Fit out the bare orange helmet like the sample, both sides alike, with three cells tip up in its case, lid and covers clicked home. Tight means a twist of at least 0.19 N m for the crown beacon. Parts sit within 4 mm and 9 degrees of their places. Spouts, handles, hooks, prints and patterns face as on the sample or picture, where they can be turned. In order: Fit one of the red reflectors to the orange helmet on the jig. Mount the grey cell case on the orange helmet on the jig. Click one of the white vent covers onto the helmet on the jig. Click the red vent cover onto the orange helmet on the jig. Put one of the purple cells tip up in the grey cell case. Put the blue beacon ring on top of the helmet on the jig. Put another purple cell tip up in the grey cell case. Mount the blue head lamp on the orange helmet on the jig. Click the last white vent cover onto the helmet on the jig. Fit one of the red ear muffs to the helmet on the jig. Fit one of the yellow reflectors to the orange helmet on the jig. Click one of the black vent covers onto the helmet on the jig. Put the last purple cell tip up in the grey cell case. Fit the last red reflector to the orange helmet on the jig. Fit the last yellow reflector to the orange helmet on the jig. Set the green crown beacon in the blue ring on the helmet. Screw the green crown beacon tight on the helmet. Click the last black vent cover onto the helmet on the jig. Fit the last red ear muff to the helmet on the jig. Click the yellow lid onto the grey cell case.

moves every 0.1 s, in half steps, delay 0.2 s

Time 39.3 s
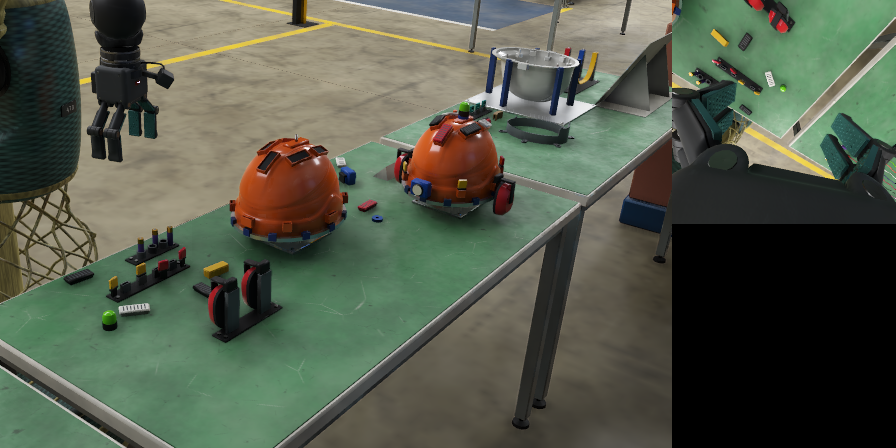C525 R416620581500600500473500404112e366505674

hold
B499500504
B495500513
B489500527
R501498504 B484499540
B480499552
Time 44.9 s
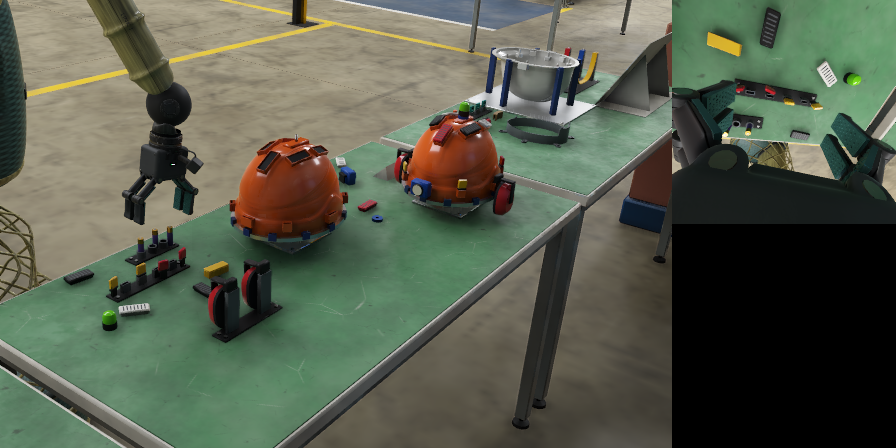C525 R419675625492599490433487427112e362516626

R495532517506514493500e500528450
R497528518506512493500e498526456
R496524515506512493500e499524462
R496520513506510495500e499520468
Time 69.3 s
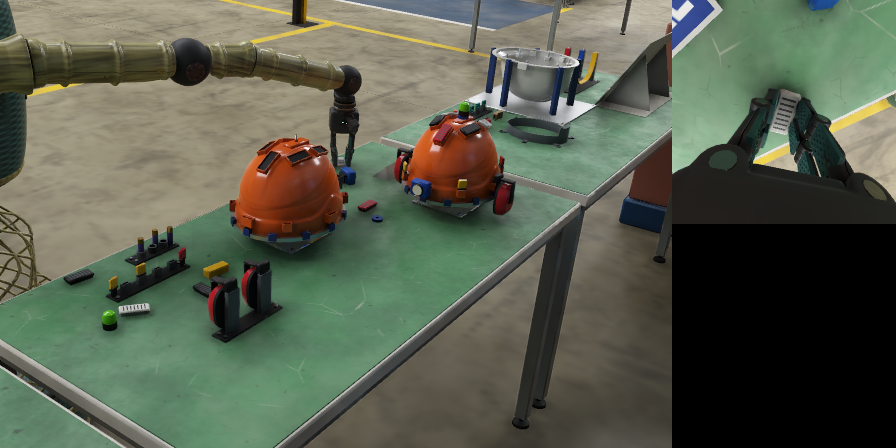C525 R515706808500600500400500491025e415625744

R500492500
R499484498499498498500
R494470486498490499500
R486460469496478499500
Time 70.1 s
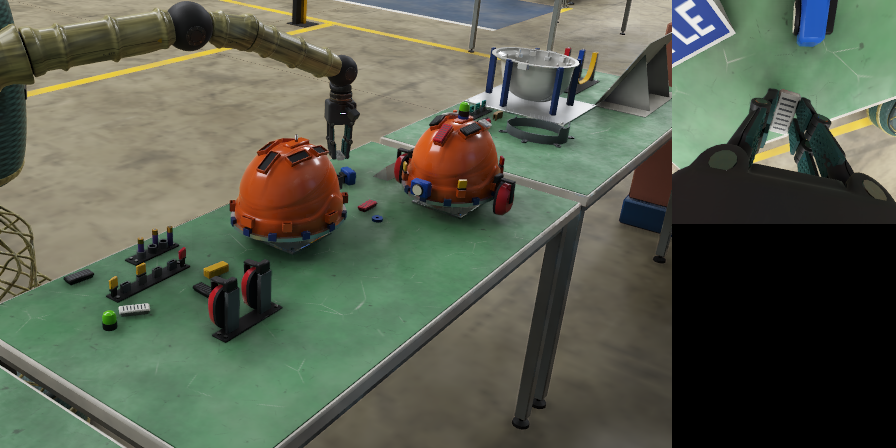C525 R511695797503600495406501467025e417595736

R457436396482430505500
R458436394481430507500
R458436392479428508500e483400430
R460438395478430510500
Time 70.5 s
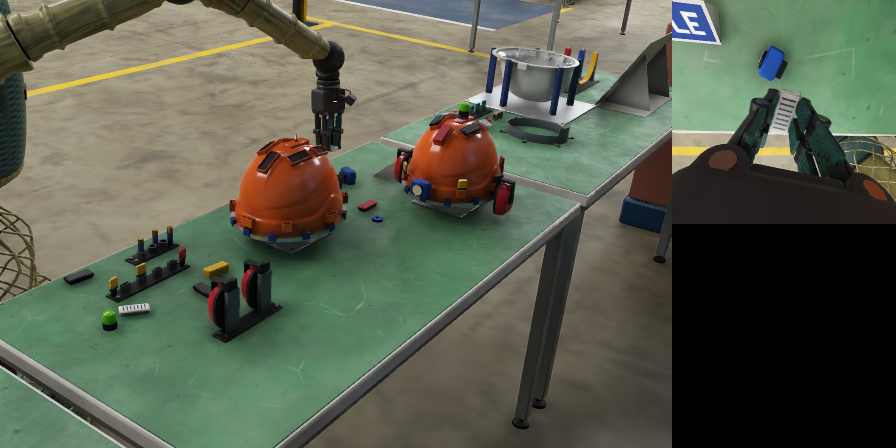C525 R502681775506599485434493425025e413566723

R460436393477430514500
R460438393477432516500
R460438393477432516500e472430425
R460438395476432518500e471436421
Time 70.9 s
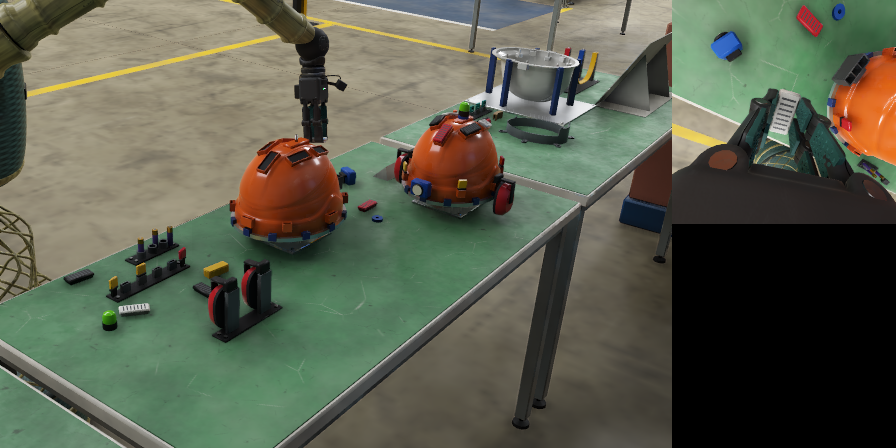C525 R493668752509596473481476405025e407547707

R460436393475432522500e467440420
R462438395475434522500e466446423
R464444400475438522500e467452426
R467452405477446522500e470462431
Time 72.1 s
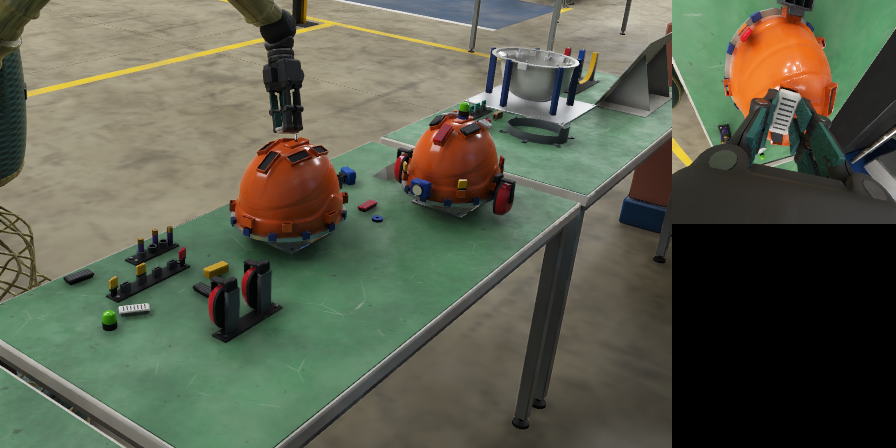C525 R479649710515588454566457438025e395527676

hold
R499506496498500501500
R500510494498502501500
R502512494
R502512494
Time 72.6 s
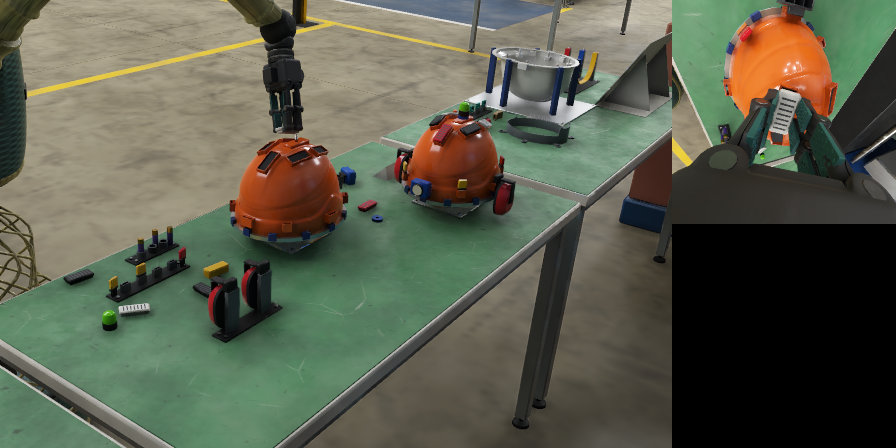C525 R479650709514587453566456439025e396528676

R500512492
R502510494
R501506496
hold
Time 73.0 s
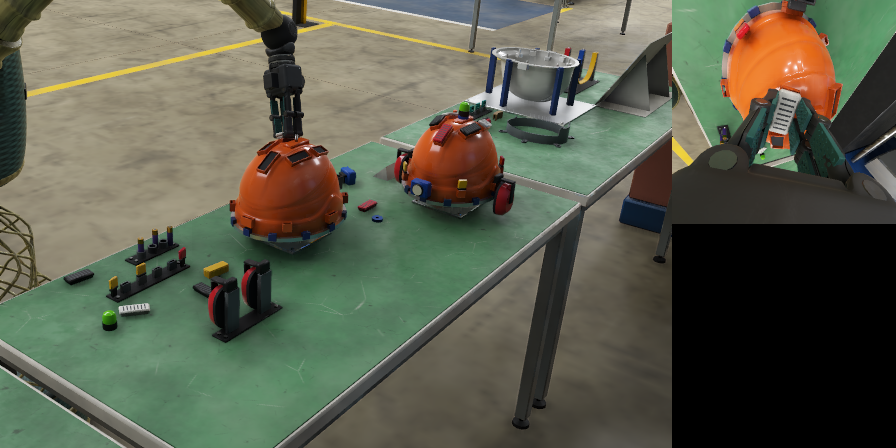C525 R480653708514587453565456438025e397529676

hold
R501506496
R502514492
R503520490
R504526487
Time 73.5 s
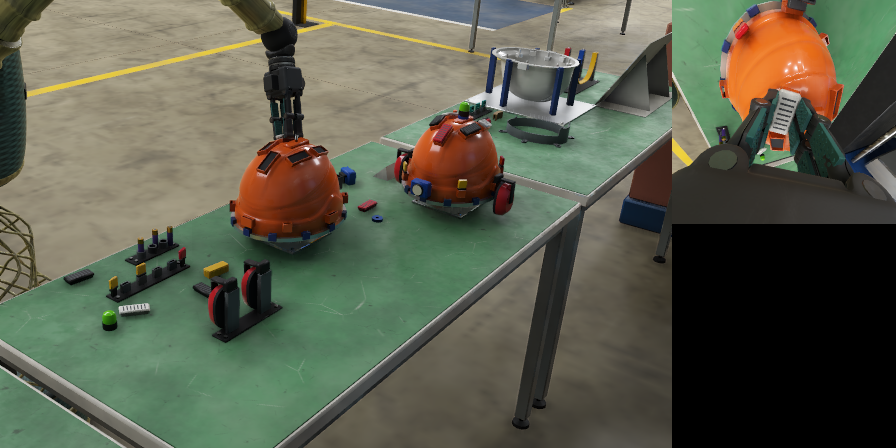C525 R480653708514587453565456438025e397529676

Re512514495
R504526487
hold
hold
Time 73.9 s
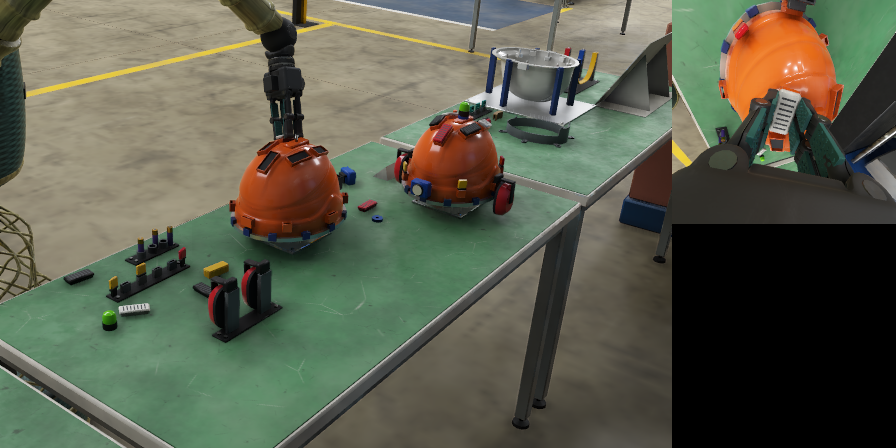C525 R480653708515587454565456438025e397530676

R502516492
R501506498
R500500500
R499496502
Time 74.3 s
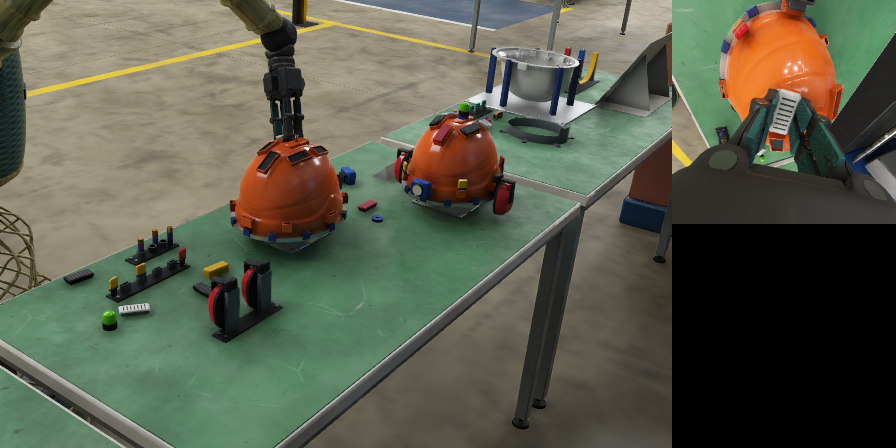C525 R480653708515587454565456438025e397529676

hold
R498496501
hold
hold
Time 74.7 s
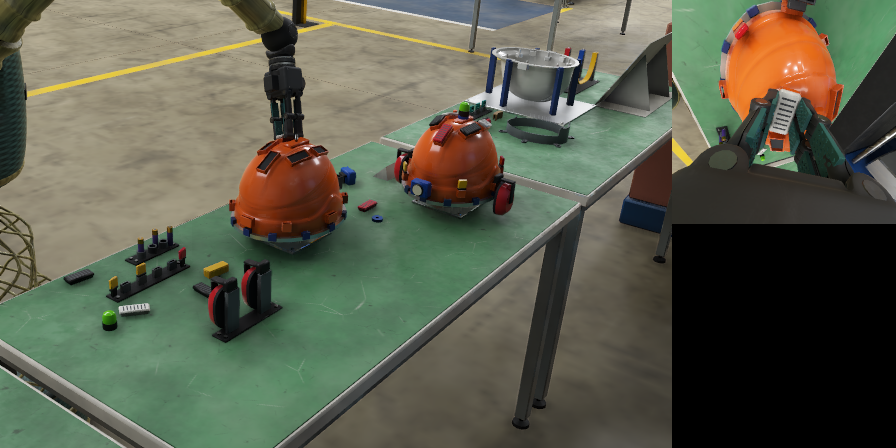C525 R480653708514588454565457438025e396529676

R500498500
R500500500500500500511
hold
hold
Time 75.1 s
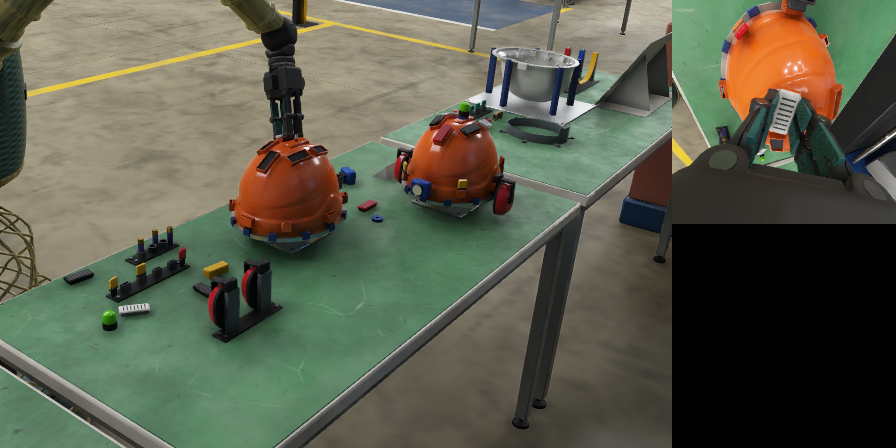C525 R480653708514588454565457438028e397529676

hold
hold
R499494502
R498486508
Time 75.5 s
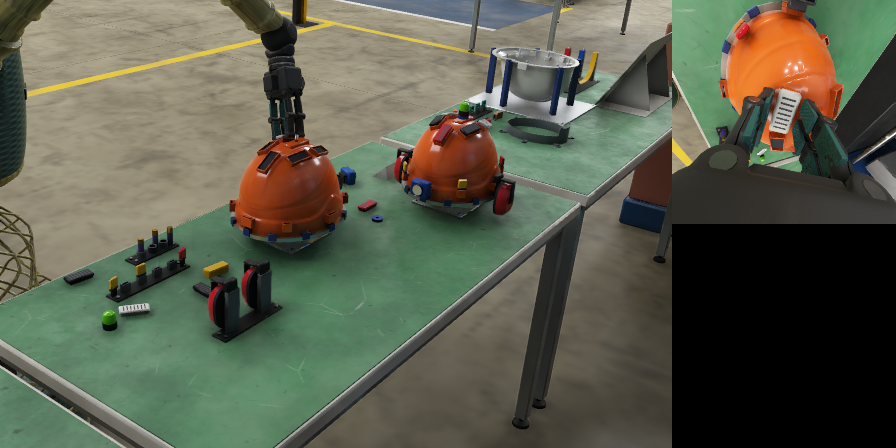C525 R480653708515588454566457438036e397529676

R504474516502500501500
R516470523505498504506
R541476533511496505500e520522483
R564492537517494507500e540542478
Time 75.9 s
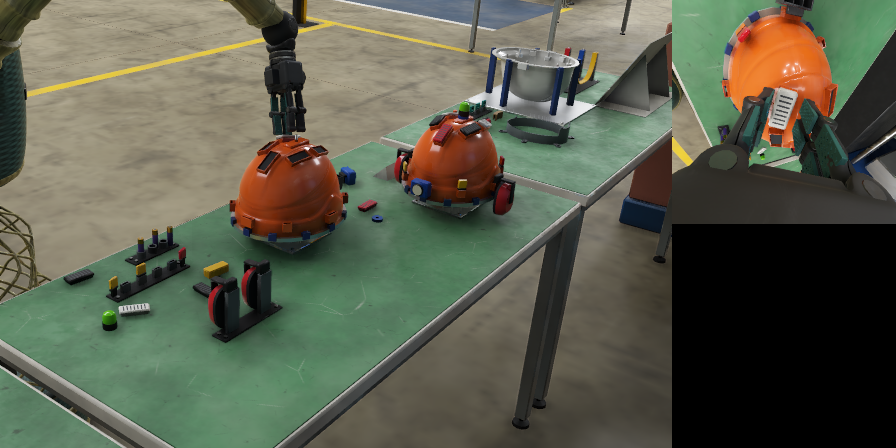C525 R481648711514589456566458438038e396528676

R586520542522492511500e557566483
R596546542524490511500e570588489
R598570541524490511500e574604497
R593584538524490509500e572610502
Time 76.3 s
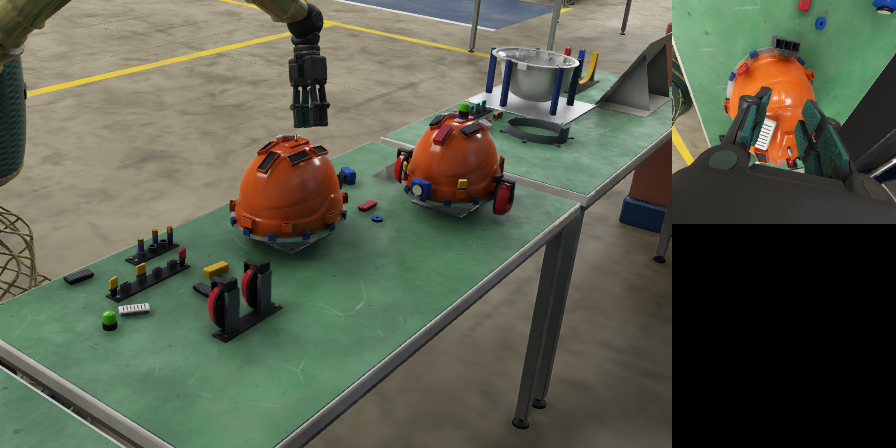C525 R498651720509595470573473437042e407542673

R589594536523490507500e565616506
R584598535522490504500
R576604533522492504500
R567606528520492504500
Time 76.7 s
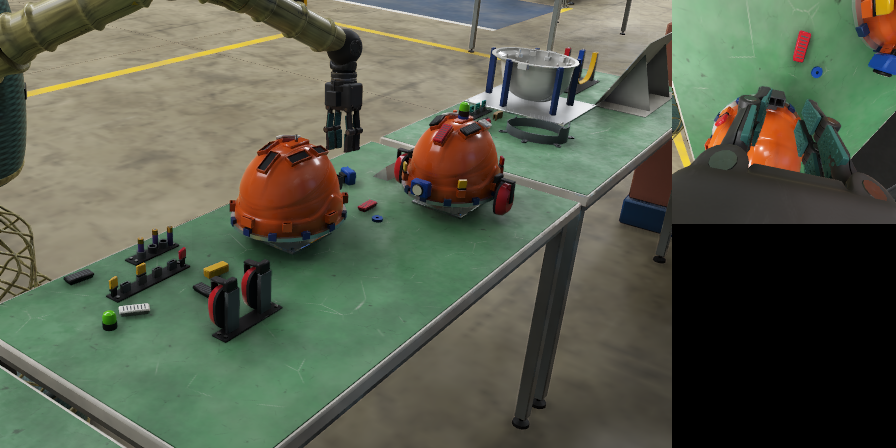C525 R517670728503599486578489439042e422567675

R554604522516494503500
R541594518512496501500
R527570514508496500500
R516542509
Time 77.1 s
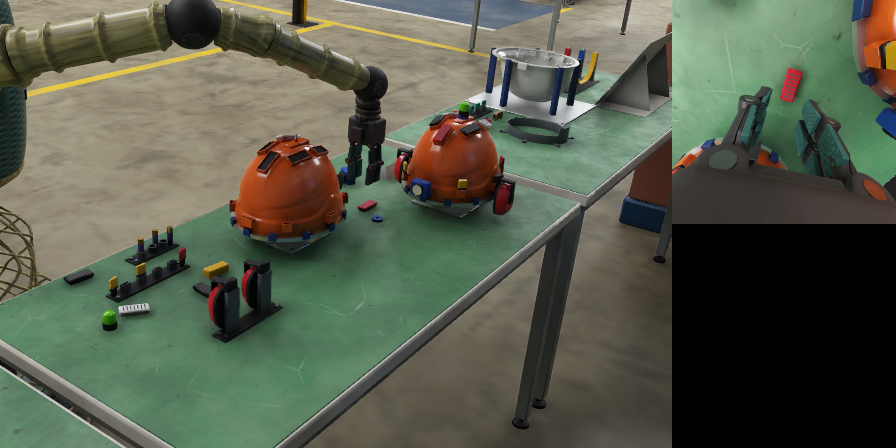C525 R529692732500600498581499441042e430591681

R507518506
hold
hold
hold
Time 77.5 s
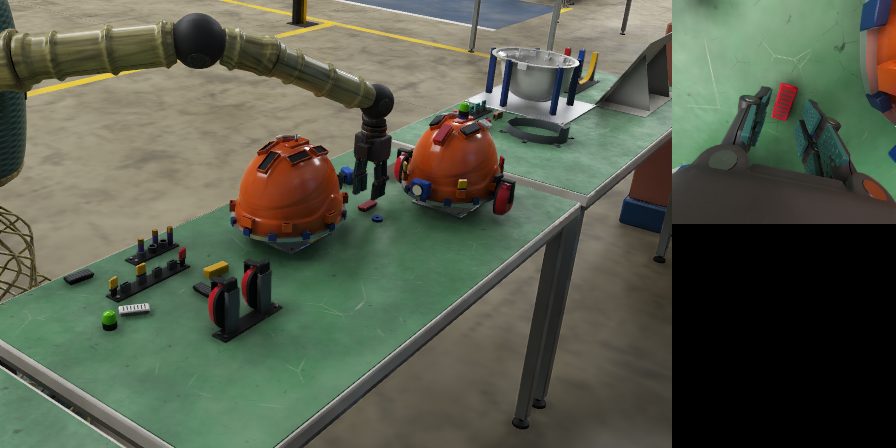C525 R532697734500600500582500442042e431597684

R500506500e502510492
R500514500502500501500e502514494
R500524500e501516498
R499530502e503520505
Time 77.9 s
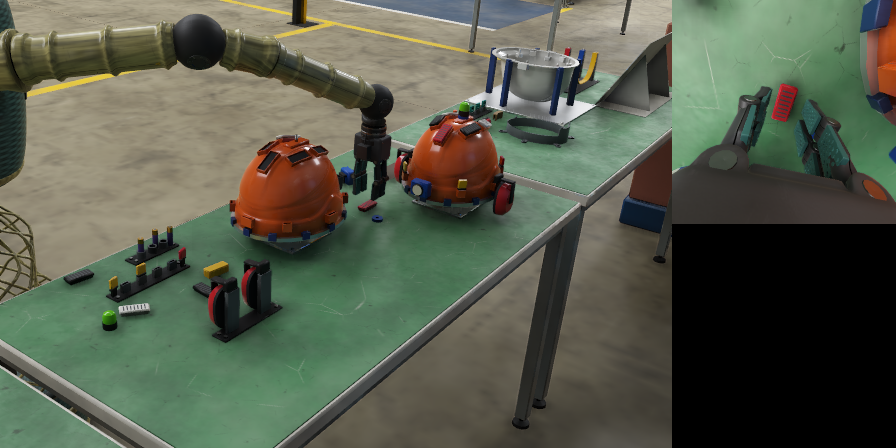C525 R532699734500600500582500442042e431599683

R498528501e503518503
R498524499
R500512500
R500506500
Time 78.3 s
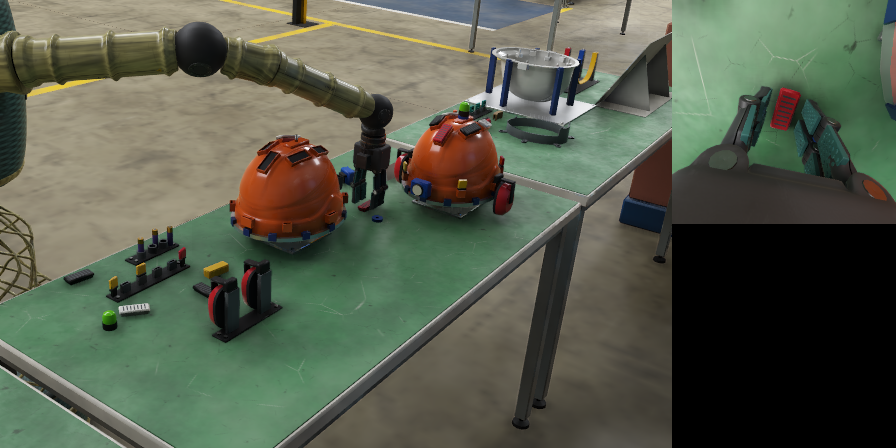C525 R532705734500600500582500442042e432602683

R499502502
R500500500500500500460
R500500500500500500460
R500498500500500500464
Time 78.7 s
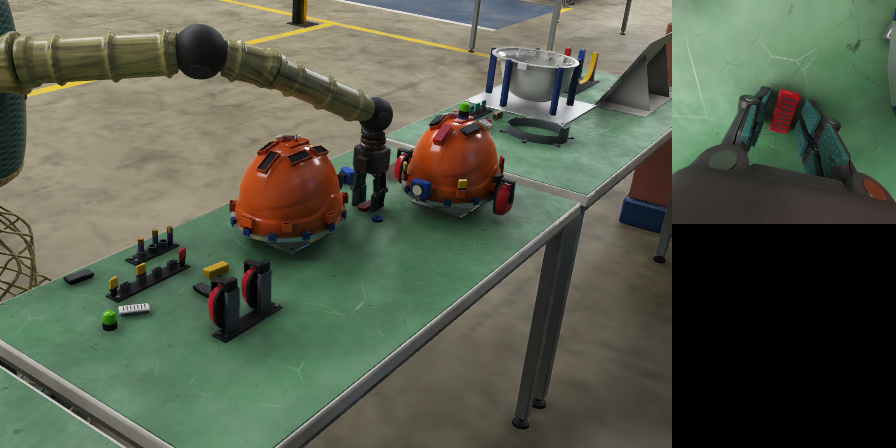C525 R532706734500600500582501442036e432603684

hold
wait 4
R498498501
hold
hold
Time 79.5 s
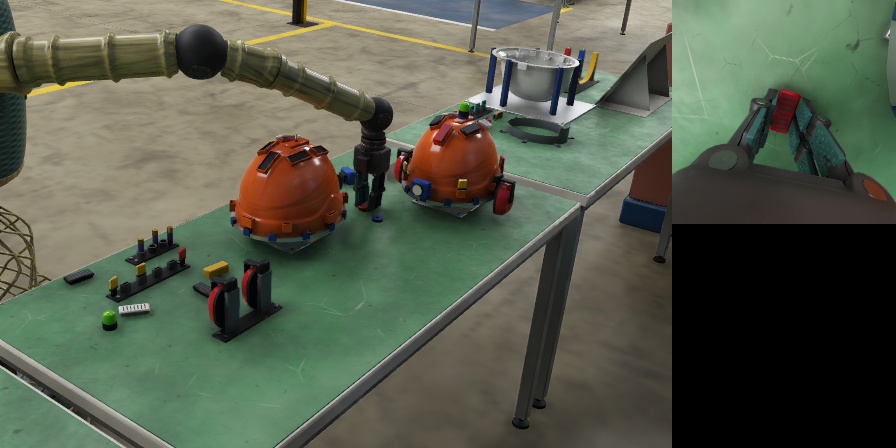C525 R532706734500600500582501442025e432603684

hold
R500494500
R498482499
R496462493501500498500
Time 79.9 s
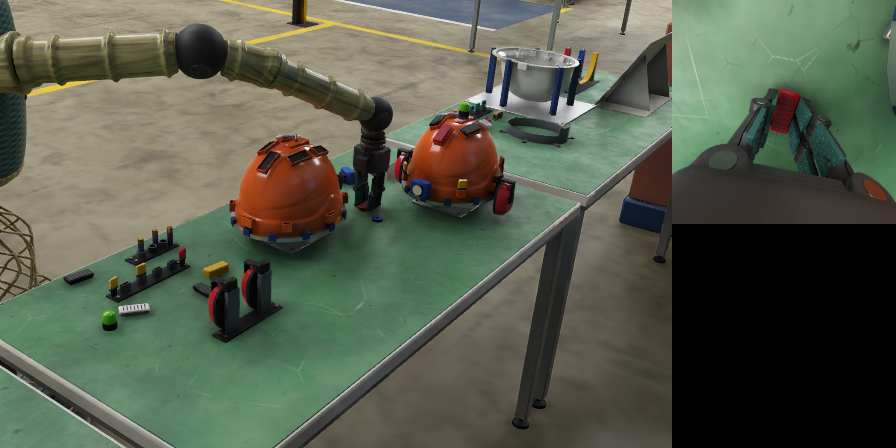C525 R532705734500600500582501442025e432603683

R494442486
R491416474503500497500
R487400465505500497500e481422438
R483390451507500496500e476418418
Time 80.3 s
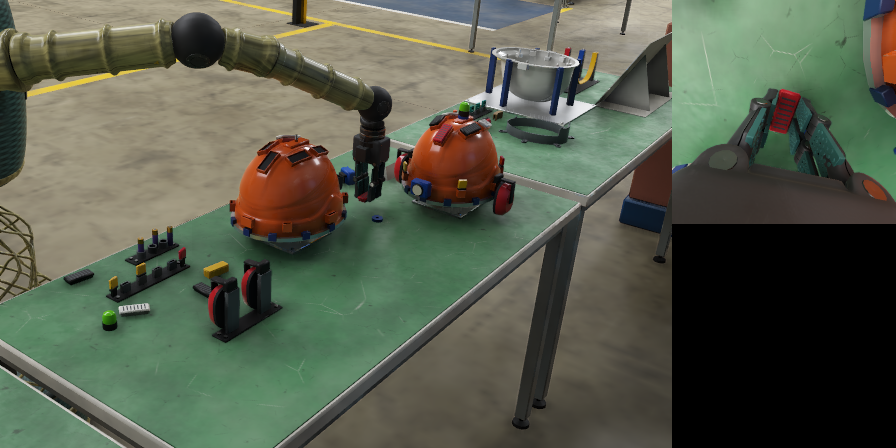C525 R531694731502600501582499442025e430592678

R477392443507500496500e467418411
R471396435510500495500e460418403
R464400429510500495500e452424394
R458406423510502493500e446434386
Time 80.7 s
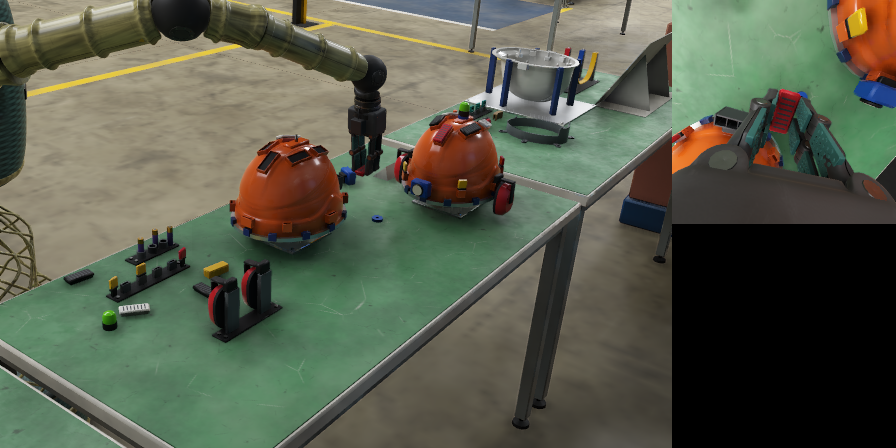C525 R526671719506600507582499442025e423574659

R454410422512502493500
R446416422514500494500
R440422420515500492500
R429438421514500489500
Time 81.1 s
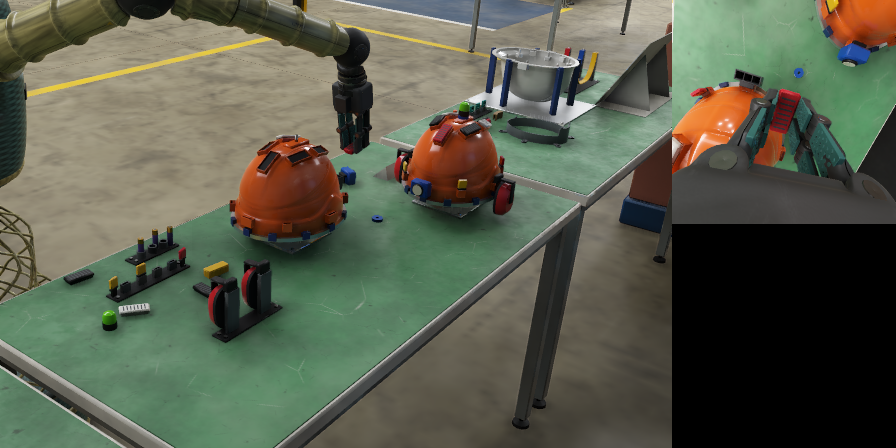C525 R516651702513598516581499442025e410560633

R419452420515500490500e409490363
R410468422517502490500e402512357
R405480425517502490500e399530360
R406494437515500490500e401542373
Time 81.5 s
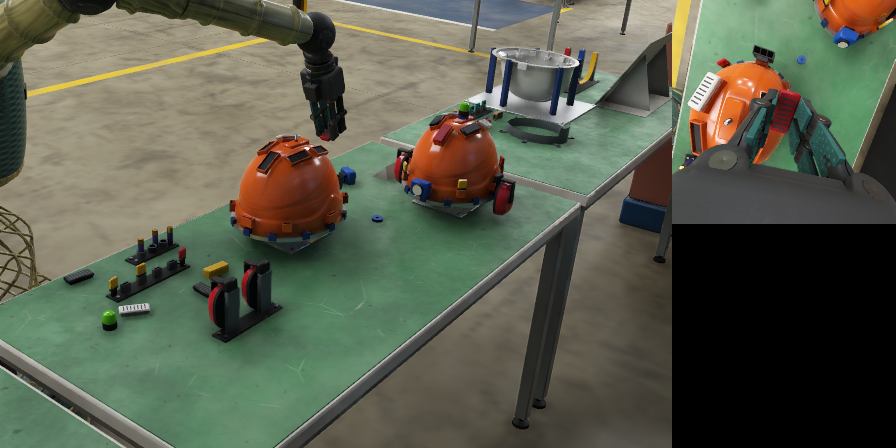C525 R499641684521594528581499441025e390557604

R409504448513500491500e410556388
R416514459510500493500
R423524465510500495500
R431530472510500495500e435588423
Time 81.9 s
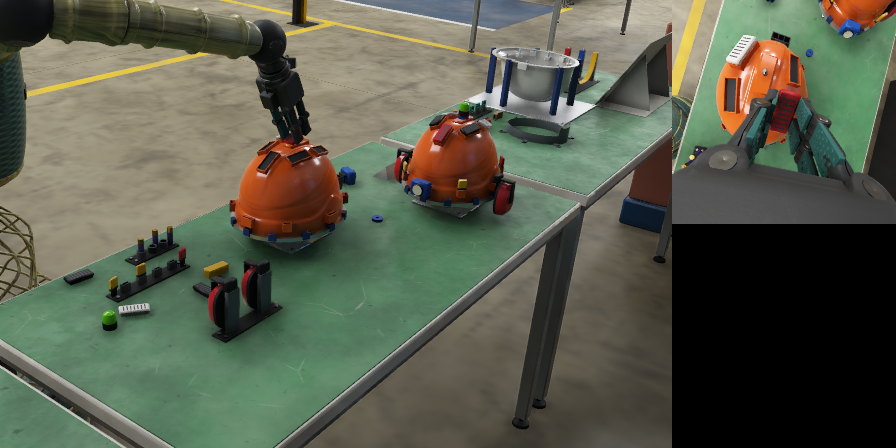C525 R480641672529588537580499440025e370569578

R446536484507500496500e453604434
R462536493505500497500e472604452
R481530501502500499500e490570476
R496516505e500532492
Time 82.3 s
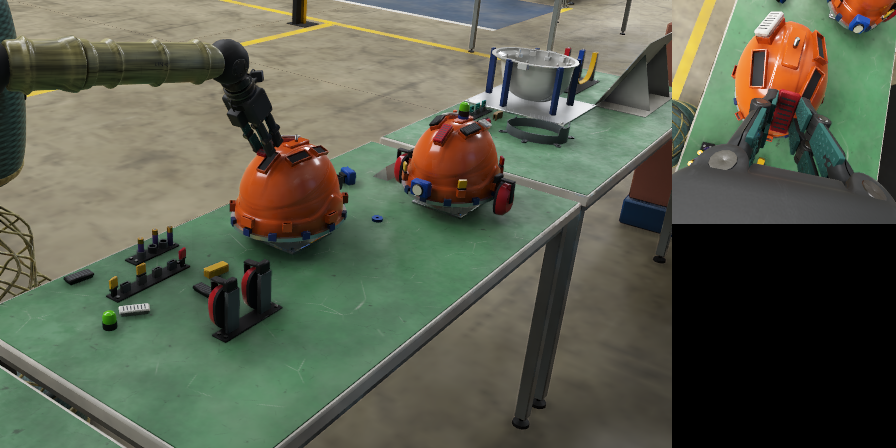C525 R468648668532585542580500440025e359590565

R501506504
hold
hold
hold
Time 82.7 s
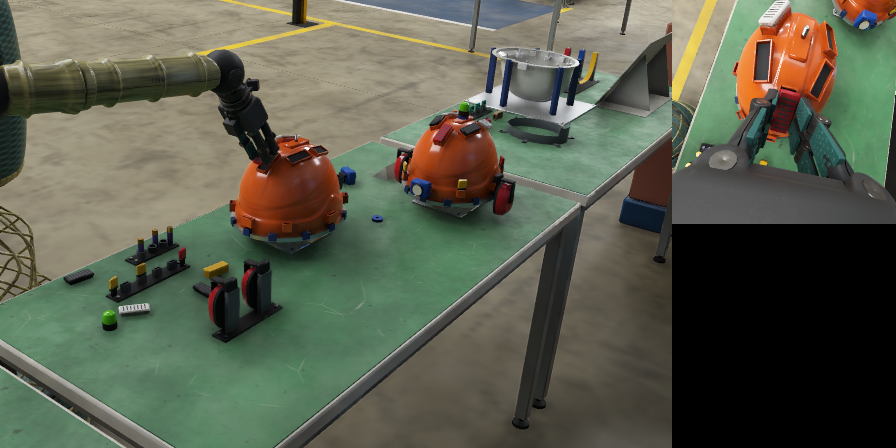C525 R468651668532584543580500440025e360594564

R502504501e502502501
R503510503499500502500e508506502
R504512507e510508503
R504512507e508508502
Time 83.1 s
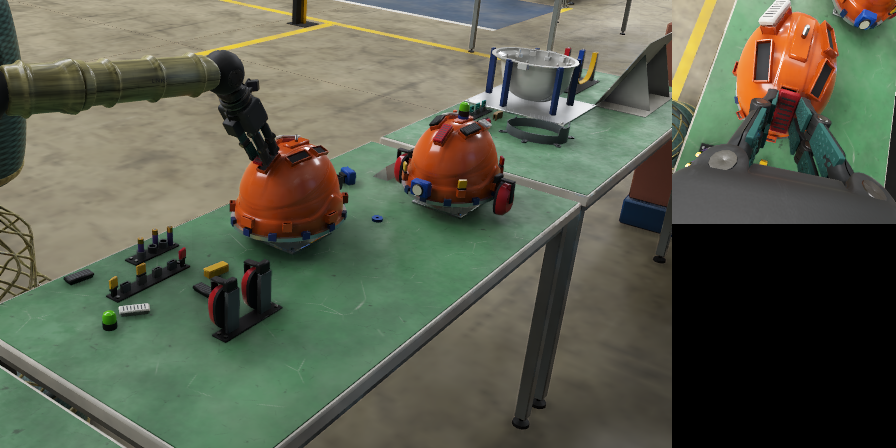C525 R468652668532585543580500440025e360594564

R502510507e508510502
R502508507e508508502
R501506504
hold
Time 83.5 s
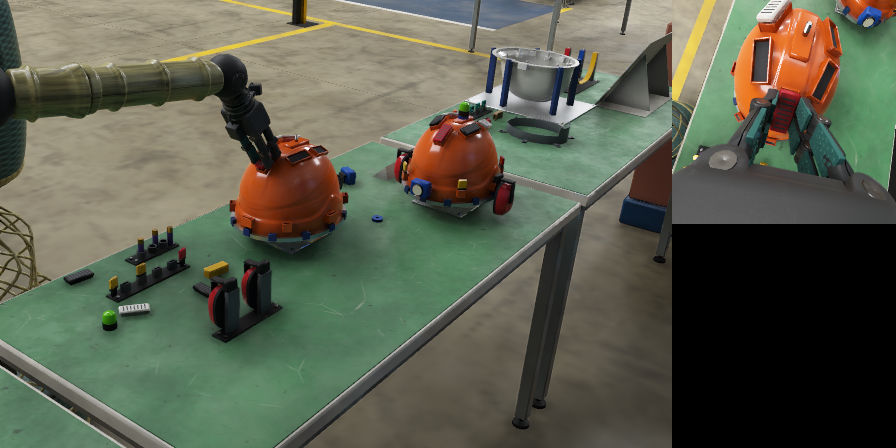C525 R469654670531585543580500440025e362596565

hold
R503506505
R504512507e509502505
R506518508e510510503
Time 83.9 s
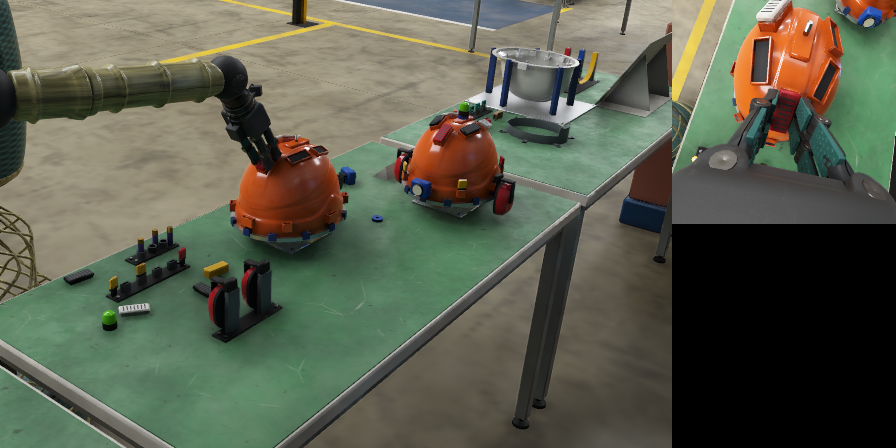C525 R469654670532585543580500440025e362596565

R507524510e513508506
Re512496508
R508526509
hold
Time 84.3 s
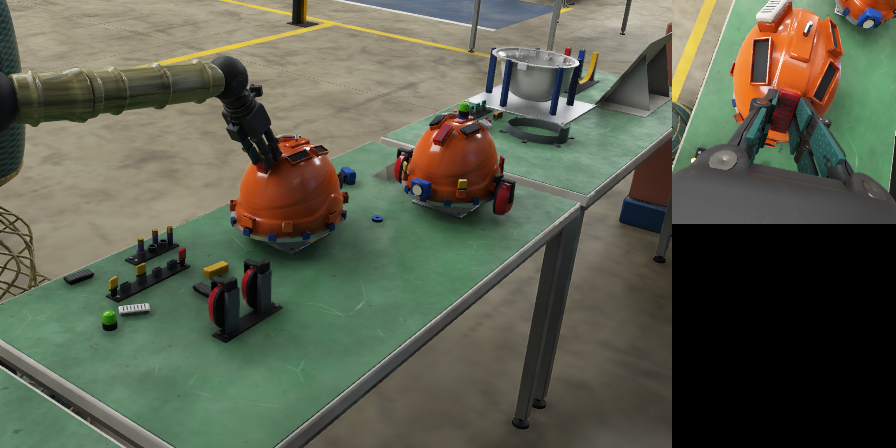C525 R469654670532584543580500440025e363598565

R507526510
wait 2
R505514506
R501506502500500500500
R500500500
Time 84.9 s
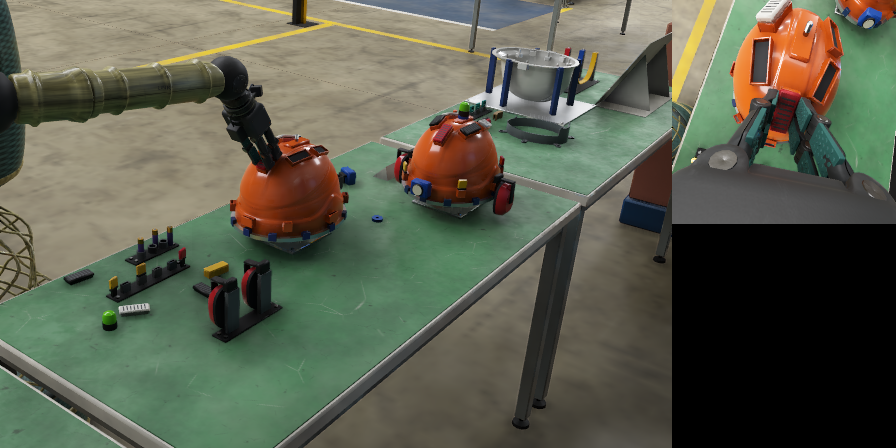C525 R469654670532584543580500440025e363598565

R498496499e500506500
R499494502e499508498
R498494499
hold
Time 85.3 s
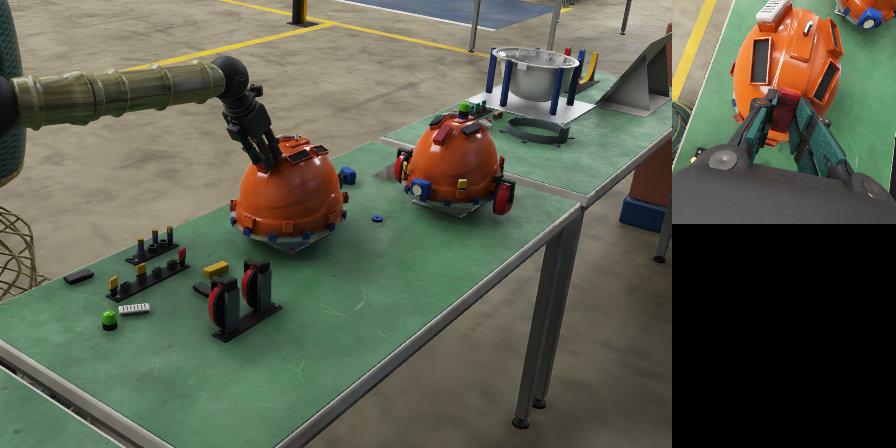C525 R469654670532585543580500440025e363600564

hold
hold
R498496501
R498492501
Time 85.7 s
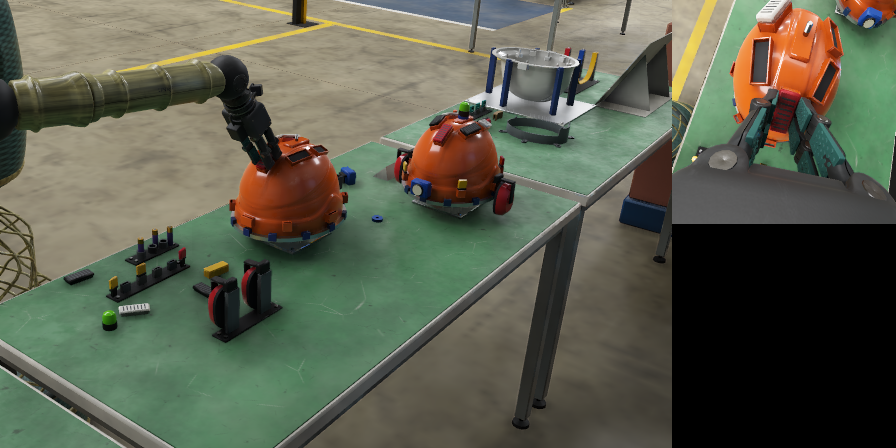C525 R469654670531585543580501440025e362600564

R496490499
R497490497
hold
hold
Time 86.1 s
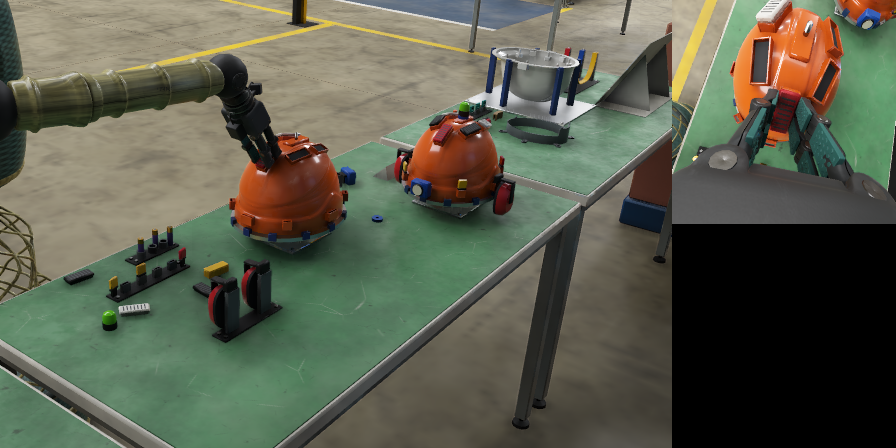C525 R469653670532584543580500440025e362601563

hold
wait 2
R499500502
R501504504
R501506504
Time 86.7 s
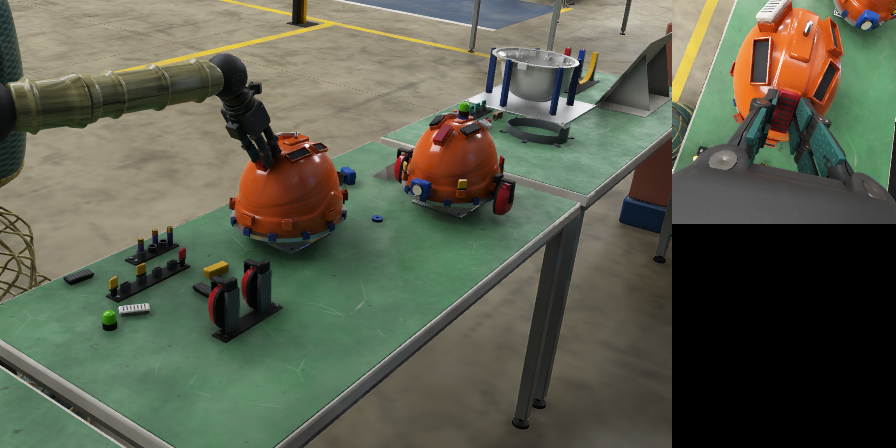C525 R469653670532584544580500440025e362601563

R501506504
hold
hold
hold
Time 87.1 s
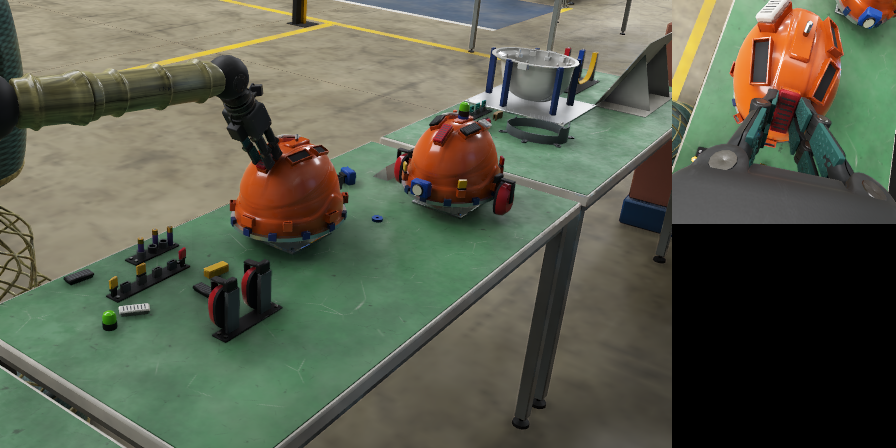C525 R469654670532585543580500440025e363600564

hold
R498498499500500500511
hold
hold
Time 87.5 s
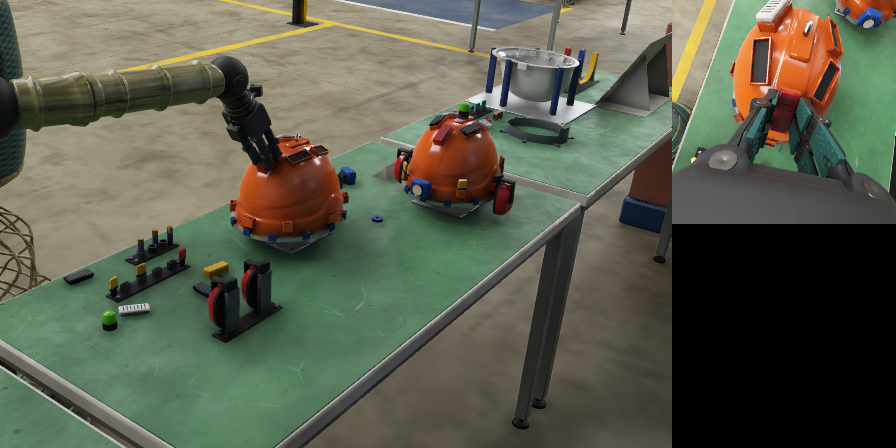C525 R469654670532584543580500440029e362600564

hold
R499498502
R498494499
R495488494e495522494
R493486494
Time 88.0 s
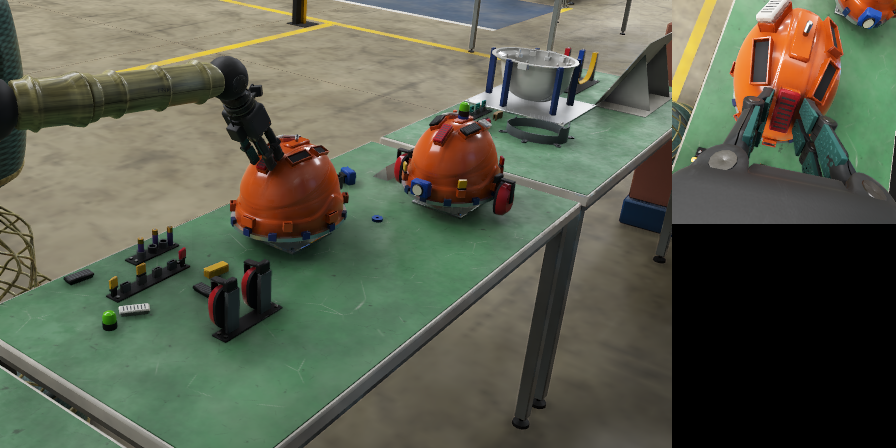C525 R469654670532584543580500440036e362600564

R493488494
R497490497
hold
hold
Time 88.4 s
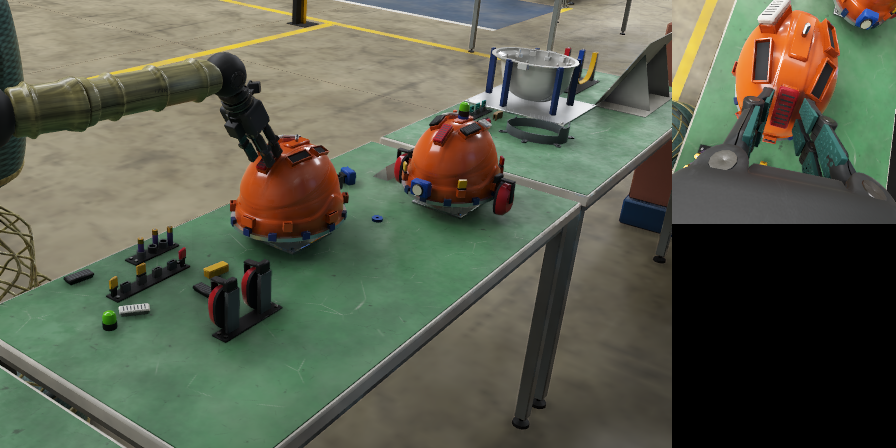C525 R468652669532584543580500440036e361604563

R499500502500500500464
hold
hold
hold
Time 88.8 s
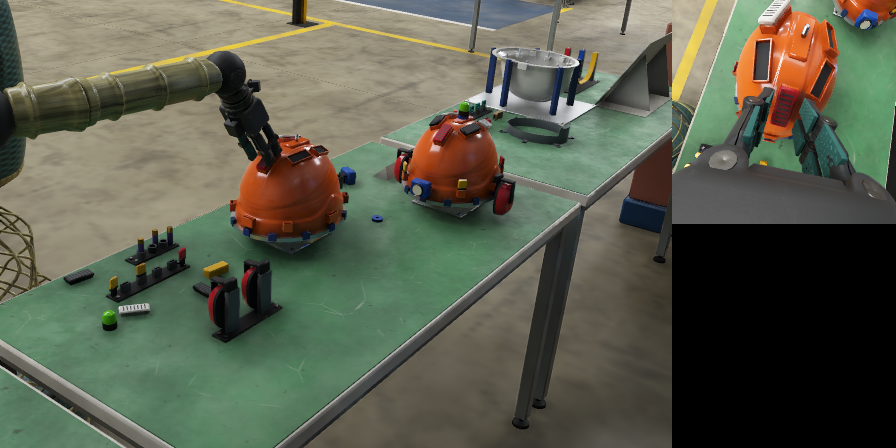C525 R468651669532584543580500440033e361604563

hold
hold
hold
R501504504
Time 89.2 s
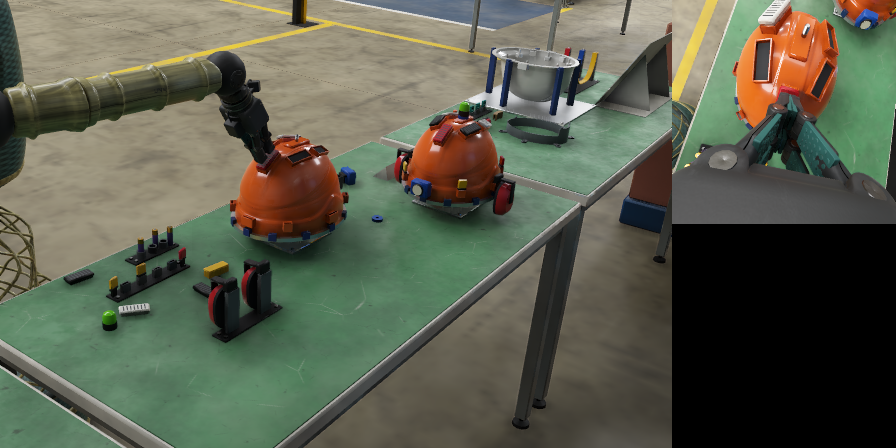C525 R468651669532584543580500440000e361604563

R502508507
R504510507
R503510505
R501506502
hold
